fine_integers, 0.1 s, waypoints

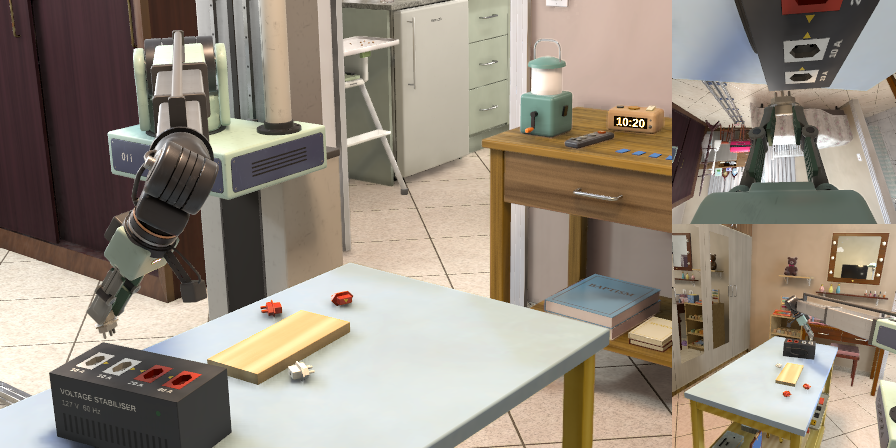R 699 571 159, 14 -57 -81, 98 20 3, 22. Base. Camera 1514 1700 686, -71 -63 -30, -66 75 -4
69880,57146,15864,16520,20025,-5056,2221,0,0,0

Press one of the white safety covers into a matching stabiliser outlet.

71984,57957,14996,15686,19170,-5854,0,-3,40,0
